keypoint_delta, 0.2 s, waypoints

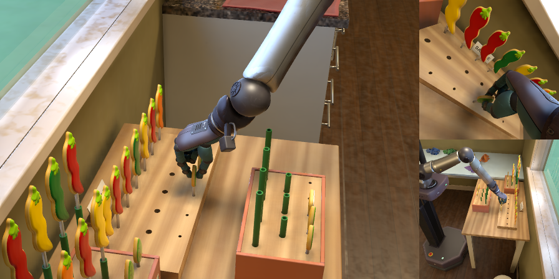R -22 766 1012, 2 99 12, -98 0 18, 0, tips 15 35 124, 17 55 125, 6 44 72, -10 40 63, -21 39 57. Base. Camera 863, 1 56 83, 100 -2 0

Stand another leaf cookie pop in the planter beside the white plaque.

R501464500505500499496500501t500505499i501495498m500500498r500500498l500500498 B500500500
